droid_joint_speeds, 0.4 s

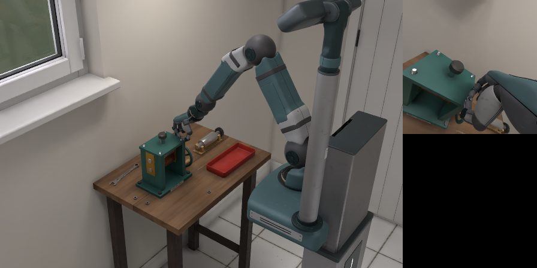R joints 8 29 116 -2 5, 605 -57 185, 1 5 -100, 98 -20 0, 2, tips 18 34 106, 18 58 107, 7 44 66. Torso joints 658. Base. Camera -524 1267 1266, 52 -67 -52, -79 -62 0

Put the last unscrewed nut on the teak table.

[0.00, -0.34, 0.28, 0.06, -0.18, 1.00, 0.000, 0.000, 0.000, 0.000, 0.000, 0.000, 0.000, 0.000, 0.000, 0.000, 0.000, 0.000, 0.000]
